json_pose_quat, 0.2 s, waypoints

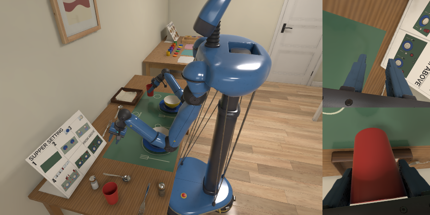R 535 -445 870, 65 17 -74, -26 97 0, 76. L 540 270 892, 42 4 -91, 89 17 42, 35. Base. Camera 35 1026 1719, 21 -80 -56, -97 -25 -1
{"right": {"position": [0.535, -0.445, 0.870], "rotation": [0.356, -0.121, 0.926, 0.045], "gripper": 0.076}, "left": {"position": [0.540, 0.270, 0.892], "rotation": [0.153, 0.625, 0.750, 0.151], "gripper": 0.035}, "base": [0.000, 0.000, 0.000]}

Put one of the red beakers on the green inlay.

{"right": {"position": [0.516, -0.476, 0.862], "rotation": [0.356, -0.118, 0.926, 0.047], "gripper": 0.073}, "left": {"rotation": [0.150, 0.623, 0.754, 0.145]}, "base": [0.000, 0.001, 0.000]}
